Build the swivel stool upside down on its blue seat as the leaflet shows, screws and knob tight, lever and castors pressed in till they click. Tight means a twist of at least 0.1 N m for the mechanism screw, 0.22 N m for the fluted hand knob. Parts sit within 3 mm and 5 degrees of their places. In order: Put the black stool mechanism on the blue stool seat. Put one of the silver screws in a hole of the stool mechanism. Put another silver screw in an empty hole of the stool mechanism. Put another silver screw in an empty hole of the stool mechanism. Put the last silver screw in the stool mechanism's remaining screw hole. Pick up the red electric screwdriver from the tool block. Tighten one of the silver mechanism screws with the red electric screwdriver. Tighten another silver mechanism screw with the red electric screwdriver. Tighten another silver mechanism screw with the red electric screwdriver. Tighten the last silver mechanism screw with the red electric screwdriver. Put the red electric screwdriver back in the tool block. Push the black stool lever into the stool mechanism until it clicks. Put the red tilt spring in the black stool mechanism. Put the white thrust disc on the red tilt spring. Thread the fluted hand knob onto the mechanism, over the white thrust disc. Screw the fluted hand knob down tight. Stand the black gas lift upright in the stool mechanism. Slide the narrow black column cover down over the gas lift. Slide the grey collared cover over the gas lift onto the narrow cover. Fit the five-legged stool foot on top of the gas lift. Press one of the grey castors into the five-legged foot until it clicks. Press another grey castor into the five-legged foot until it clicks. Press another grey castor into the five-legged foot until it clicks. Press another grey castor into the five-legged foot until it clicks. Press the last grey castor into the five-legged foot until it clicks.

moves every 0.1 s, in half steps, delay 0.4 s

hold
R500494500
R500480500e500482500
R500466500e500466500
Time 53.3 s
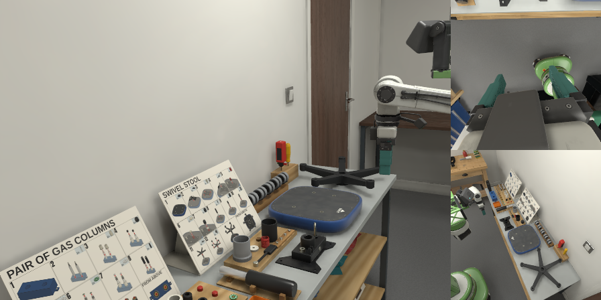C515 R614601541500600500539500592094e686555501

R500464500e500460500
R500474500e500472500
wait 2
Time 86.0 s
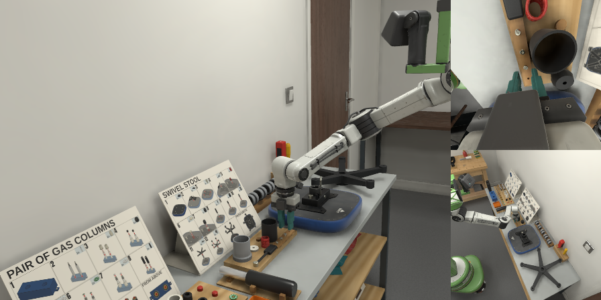C515 R547674599500600501416500554025e624584619

R500510500
hold
hold
R502500499500500500475
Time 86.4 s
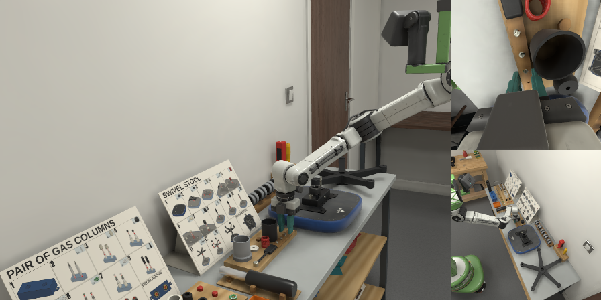C515 R546678599500600500416500554025e623586617

hold
hold
R500498500
hold
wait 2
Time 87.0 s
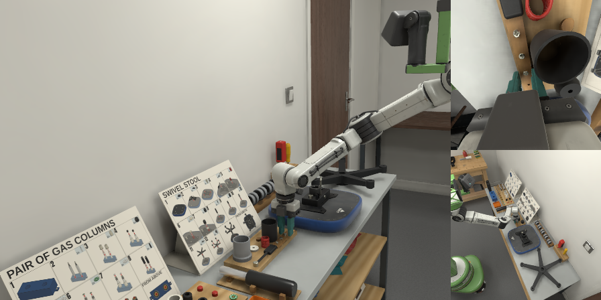C515 R546679599500600501416500554025e624587617

hold
hold
R500500500
hold
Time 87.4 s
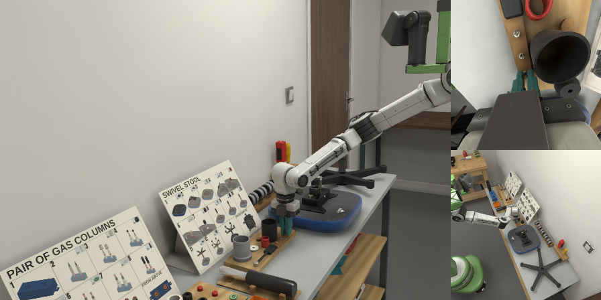C515 R546679599500600500416500554010e623586617

hold
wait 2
R500502500
hold
hold
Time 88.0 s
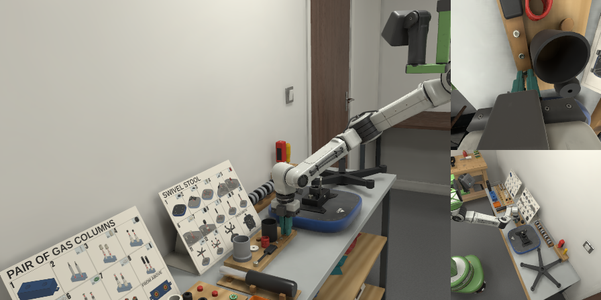C515 R546679599500600500416500554010e623586617

R500482500
R500458500
R504428502e510466536
R512414505e518458545
R538422517499500498500
R565440529
R584462536
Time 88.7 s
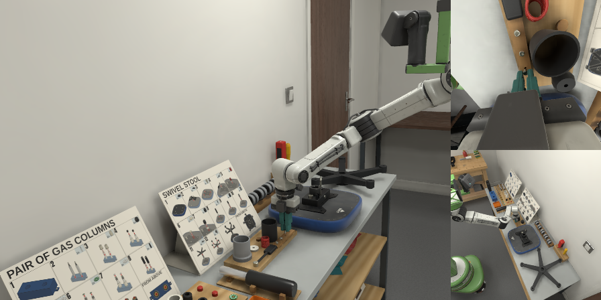C515 R547671599500600501416499554010e625583621

R589474539
R589482545e587488549
R587486552e586484545
R578496562e584486536
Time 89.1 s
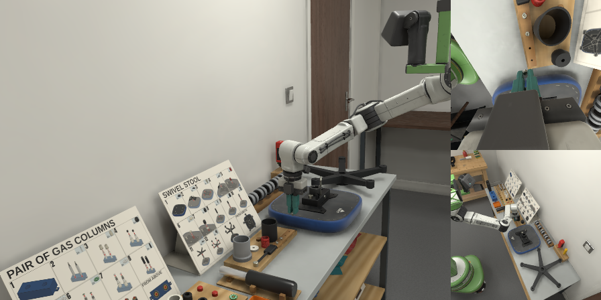C515 R561657605500600500416499554010e637578633

R568506573e579490527
R559512581e568490521
R551516578e558490516
R530510550
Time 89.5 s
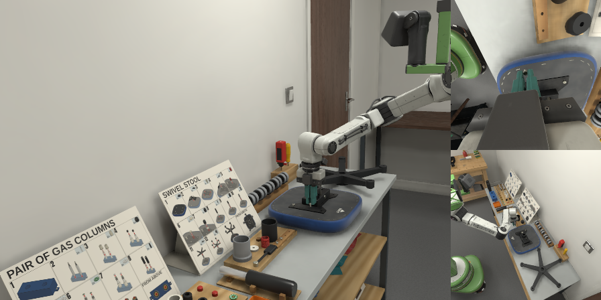C515 R576655615500600500416500554010e655576642

hold
R501500502
hold
hold
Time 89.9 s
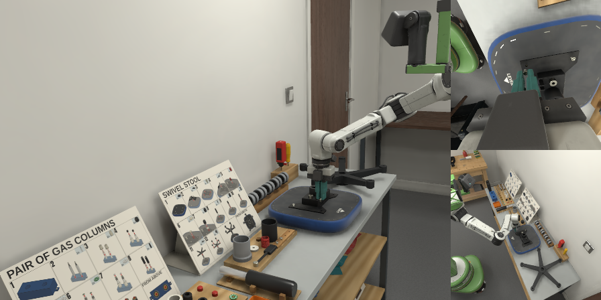C515 R586657629500600500416500554010e667574645

R499512498
R499526498
R499534498
R500532500
R502530499
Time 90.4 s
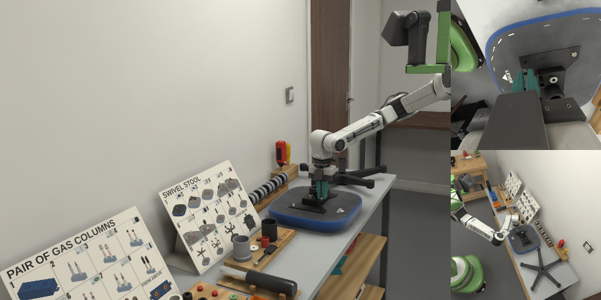C515 R586657630500600500416500554010e667574645

R500526500
R500520500
R500512500
R500508500
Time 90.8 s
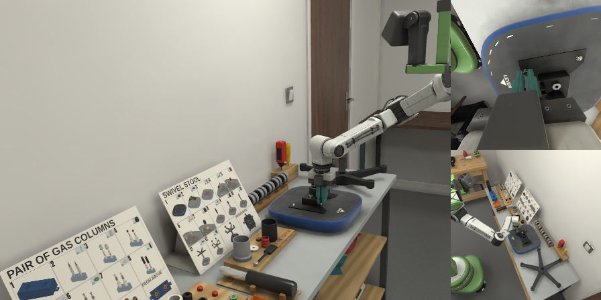C515 R586664630500600500416500554010e666578643

R500508500
hold
hold
R500502500500500500513
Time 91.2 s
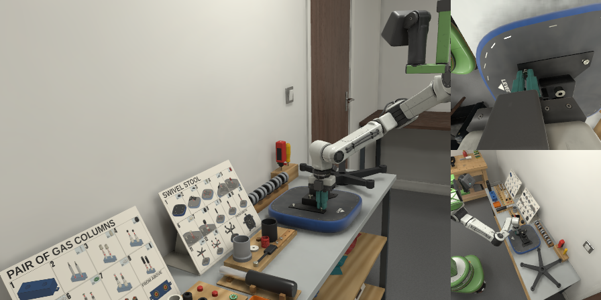C515 R586668629500600500416500554010e666580642

hold
hold
hold
hold
hold
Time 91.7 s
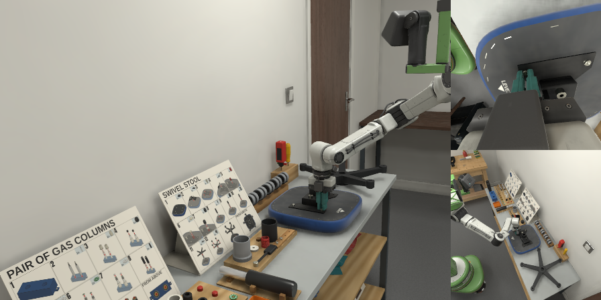C515 R586669629500600500415500553010e666580642

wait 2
R500454500500502500500
R499416496500508500500
R497426490500520500500e506468516
R491462484500530500500
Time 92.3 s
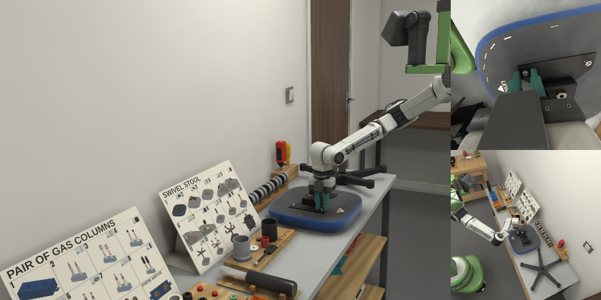C515 R586669629500600500416500554023e666580642

R489484481500536500500
R490492479500540500500
R490498479499540498500
R489500481500538500500
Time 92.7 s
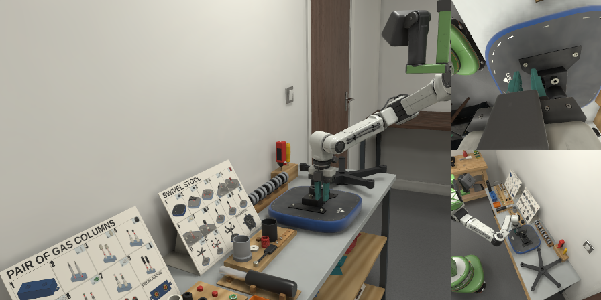C515 R585656628500600500423500564023e667575644

R490502482500538500500
R489500481500538500500
R487500479500538500500
R483500477500538500500
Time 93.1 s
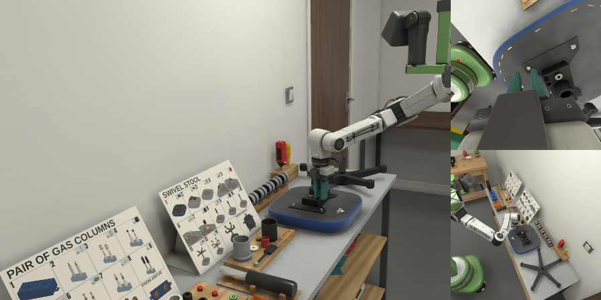C515 R583655624500600500442500581023e665580642

R482502476500538500500e480518486
R476502473500538500500
R467504465500538500500
R455504457500536500500
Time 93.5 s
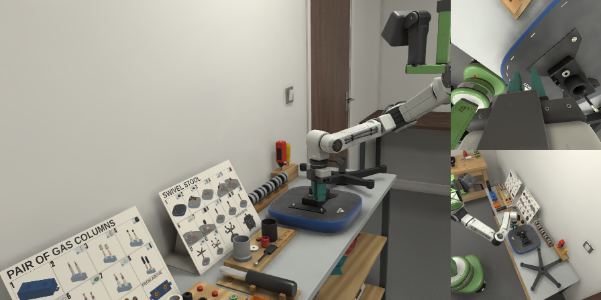C515 R580655619500600500470500595023e663585639

R436508444500526500500
R420510437500514500500e414506461
R411510434500506500500e404496456
R411510437e404492450
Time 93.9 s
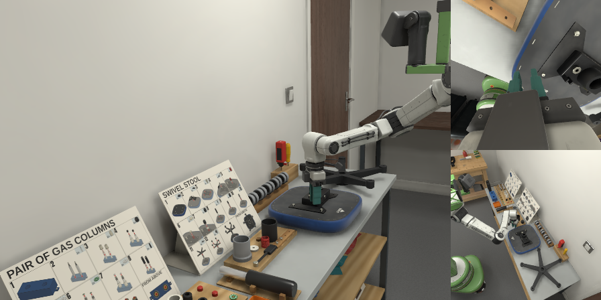C515 R575656613500600500494500600023e656589634

R412516438501500502500e409492444
R418528441e417494437
R442558460e442508439
R470580478e470522450
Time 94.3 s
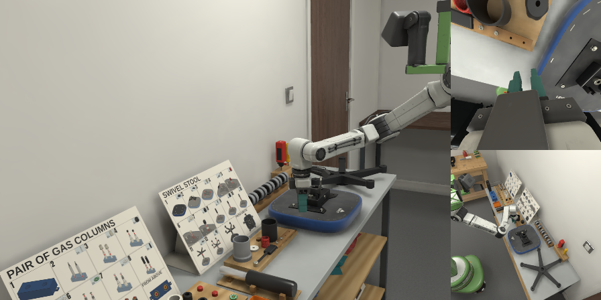C515 R558658600501600500504500600023e636589625

R490560495
R497524500
R500502503
hold
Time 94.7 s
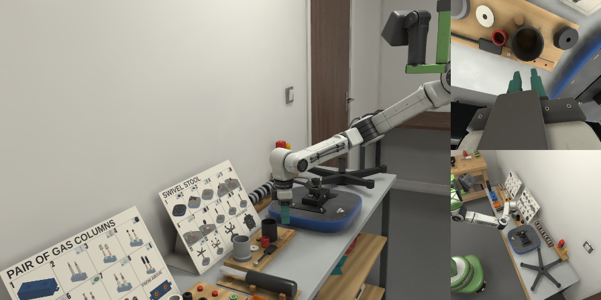C515 R543668590501600500505500600023e623591612

hold
R500506500
R500514500
R502518499
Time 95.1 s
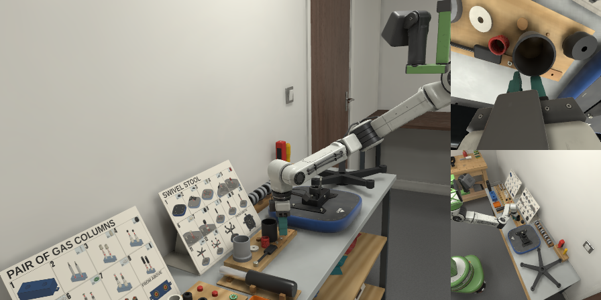C515 R542673590500600500504500600023e622592611

R502518499
R502518499
R502518499
hold
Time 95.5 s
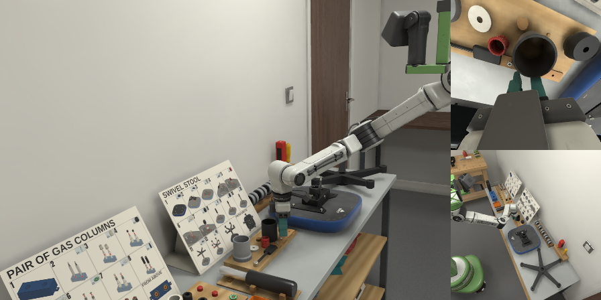C515 R542675590500600500504500600023e622593610

R500504500
hold
R500500500500500500478
hold
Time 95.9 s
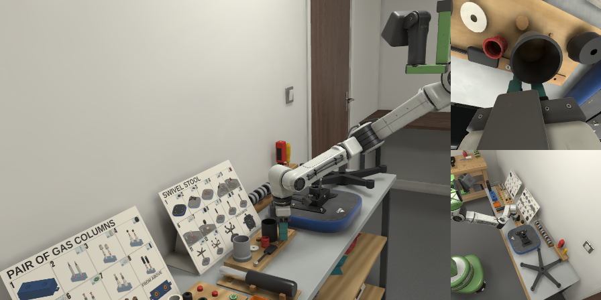C515 R543679590500600500504500600023e622594608

hold
hold
hold
hold
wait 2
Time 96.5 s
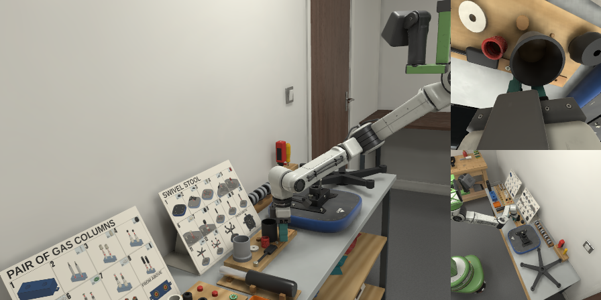C515 R543679590500600500504500600017e622594608

hold
R500498500
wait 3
R500474500
R501446502
R507420505500494500500e512472542
R516414510500484500500e516466549
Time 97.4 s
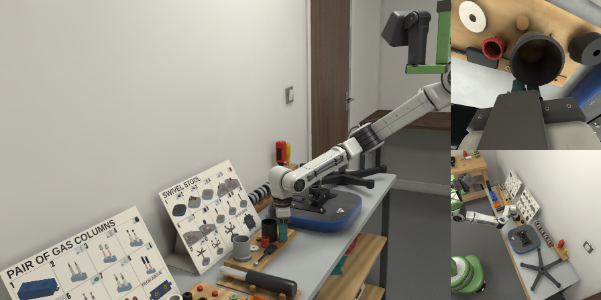C515 R543679590500600500504500600010e622594608

R530430519499474498500e527472550
R539458524499466498500e534482545
R545480527499462498500e537486542
R543486529500460500500
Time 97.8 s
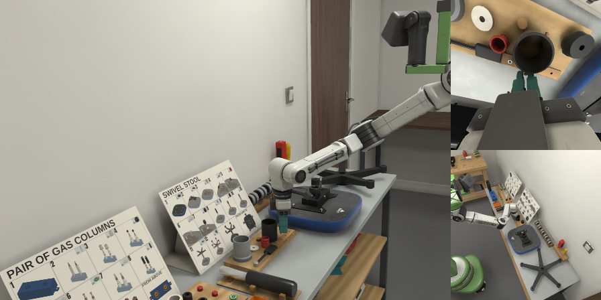C515 R543667590499600500501500600010e625589616

R545490530500460500500
R543492529502460499500
R543490529502460499500
R543490529499460498500
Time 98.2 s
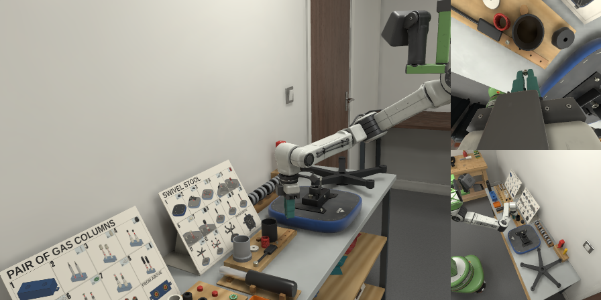C515 R552658596500600500476500597010e633586625

R543490529499462498500
R543492529500462500500
R547492533500462500500e543474534
R551490541500462500500
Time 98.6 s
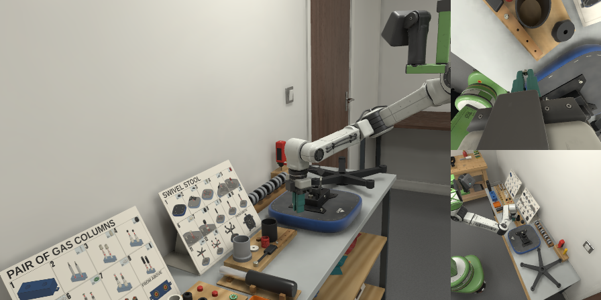C515 R561656602500600500449499586010e641583632

R558490558500464500500
R564492571499470498500
R566496586499482498500
R561498592500492500500e572472525
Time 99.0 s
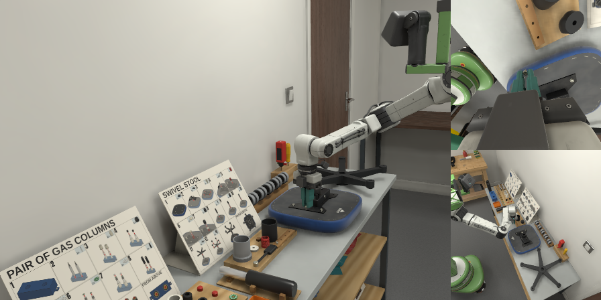C515 R570655608500600500427500568010e651579639

R561498595
R561498595
R561500595
R558500598
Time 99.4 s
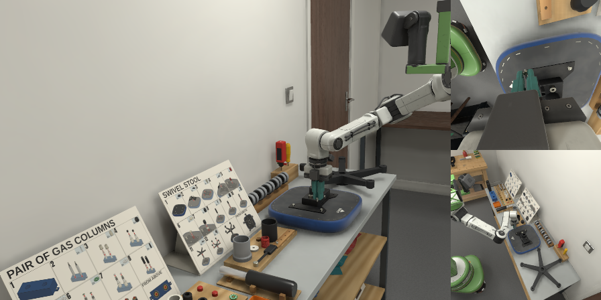C515 R584654624500600500416500554010e667573645

R558502598e549478508
R554504599e539478506
R542514601e521488503
R530524596
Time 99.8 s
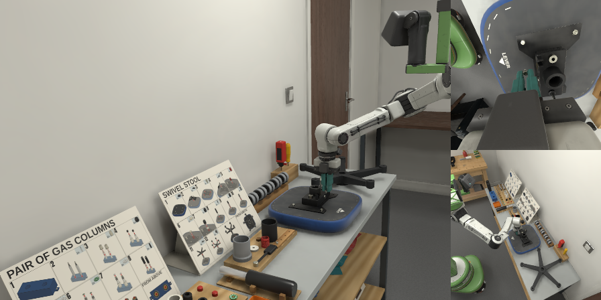C515 R597654644500600500415500553010e680569648

R517518562
hold
hold
hold
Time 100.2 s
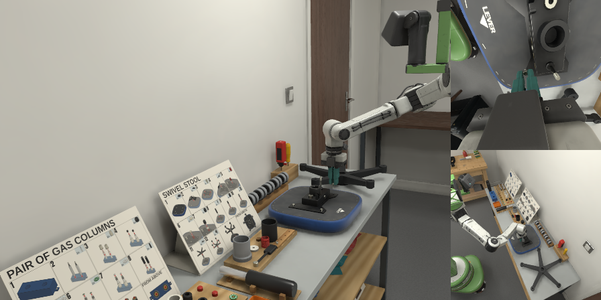C515 R607656665500600499415500553010e685567648

R500500500
R500508500
R500520500
R502530499
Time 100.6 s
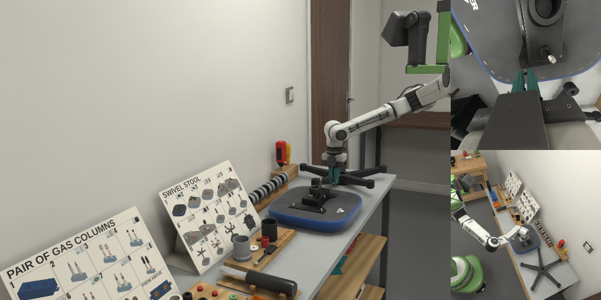C515 R608657671500600500415500553010e685567648

R500532497
R499532498
R500530500
R500522500
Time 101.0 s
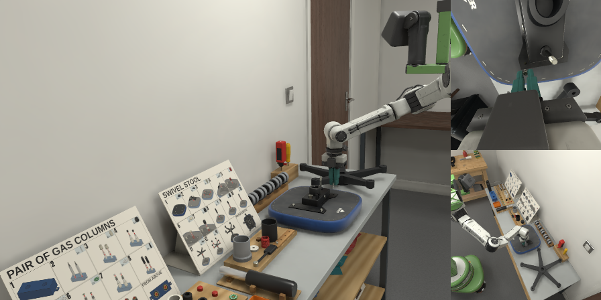C515 R608660671500600500415500553010e684569647

R500514500
R500510500
R500508500
R500506500
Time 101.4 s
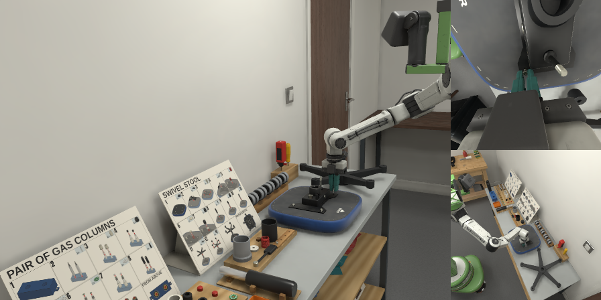C515 R608667671500600500416500554010e683573646

hold
hold
R498500501501500502512
hold
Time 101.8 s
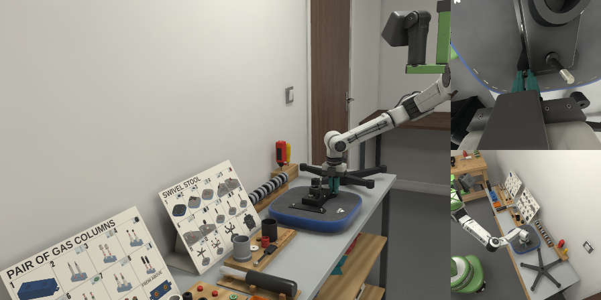C515 R608669671501600500415501553010e682574646

hold
hold
hold
hold
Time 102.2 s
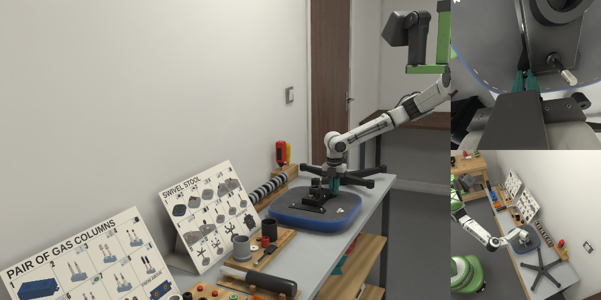C515 R608669670500600500415500553010e682574646

hold
hold
R503452495e513468512
R501412486500504500495e524448519
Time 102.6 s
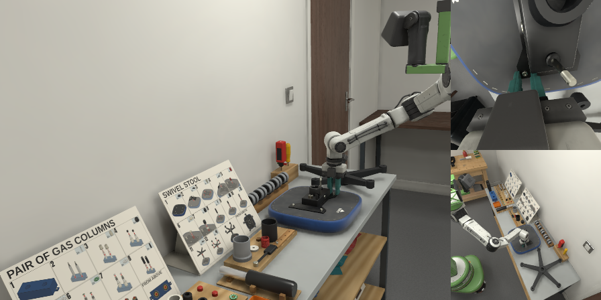C515 R608670671500600500415500553022e682574646

R484422461500516500500e513464512
R466460429499530498500e493498501
R453484411499538498500e478518496
R450494408500540500500e469526492
R450500408500538500500e461532489
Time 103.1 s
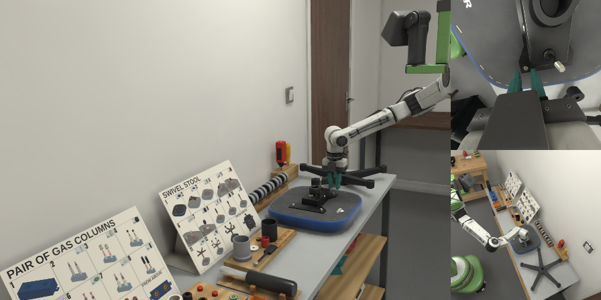C515 R607657667499600501418499557022e686568648

R450502408500538500500e459534486
R450502408500540500500e454534484
R449500410500540500500
R449500410498540501500
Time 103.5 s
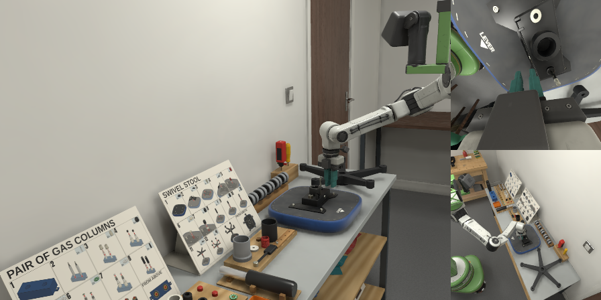C515 R598655651500600501435499576017e680572646

R447502408498540501500
R443502412500540500500
R438504416500538500500e427528468
R431506420500538500500
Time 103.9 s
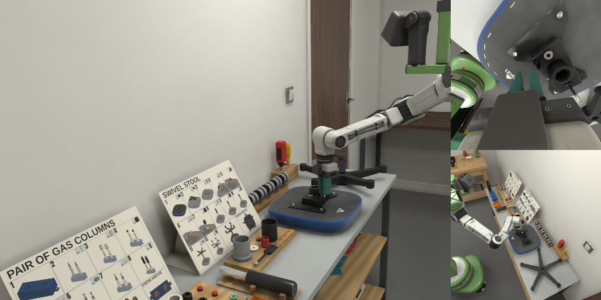C515 R587655632500600501459499591017e669580642

R425506422500540500500
R418508423500540500500
R415508426500538500500e412514444
R415510426500538500500e412506441
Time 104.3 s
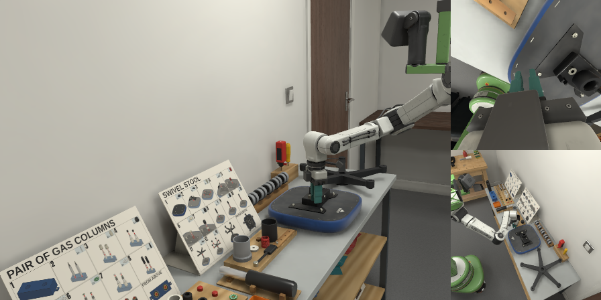C515 R575656613500600500486500599017e655587635

R415510428500540503500e414502437
R416516427500538503500e417502429
R421526433500536500500e422500425
R443556452500526500500e447510429
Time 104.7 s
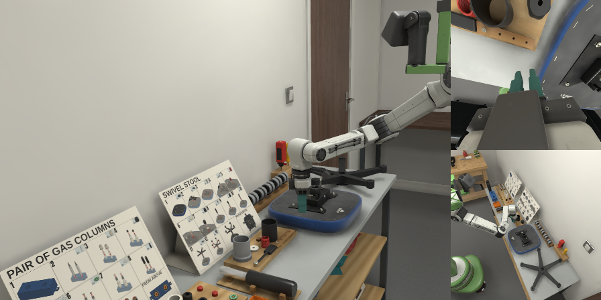C515 R557658598501600500515500599017e635591623

R469580476500514503500e473520444
R489560494
R497524500
hold
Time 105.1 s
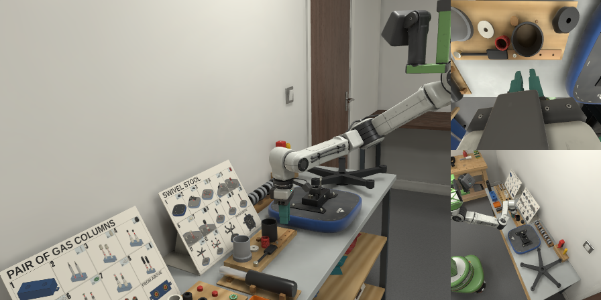C515 R540663583501600500541500591017e619591608

hold
hold
R500508503
R498518501
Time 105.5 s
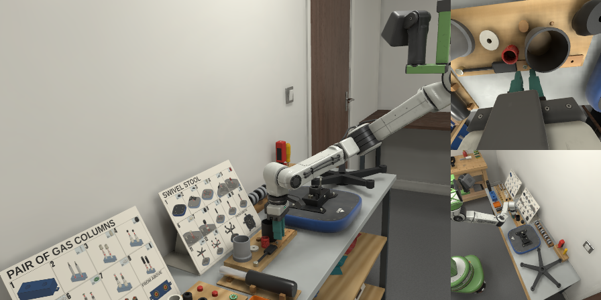C515 R538673581500600500545500590017e618593604

R498522501
R498520501
R500516503
R502512499
